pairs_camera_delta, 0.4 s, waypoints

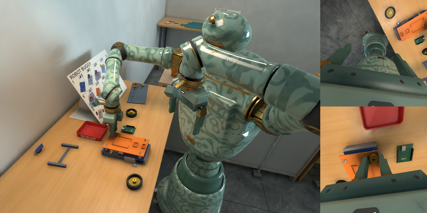R -220 115 930, -9 82 57, 13 -56 82, 28. L 73 40 612, -9 81 57, -54 -52 66, 110. Base. Camera 728, 9 -81 -57

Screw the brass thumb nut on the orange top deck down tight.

R: position x=+0 y=+0 z=-1 rotation rx=+5.1 ry=-45.2 rz=-31.3 | L: position x=+0 y=+0 z=+0 | base forward=+0 left=+0 turn_left=+0.0
